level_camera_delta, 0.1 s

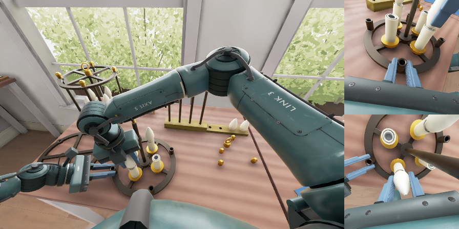R -141 397 216, 13 99 5, 93 -14 33, 32. L -233 480 228, 80 50 33, 38 0 -92, 20. Base. Camera 513, 0 66 75, 100 0 0

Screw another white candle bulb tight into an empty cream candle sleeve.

R500500503501477500515 L500500500500500500495 B500500500
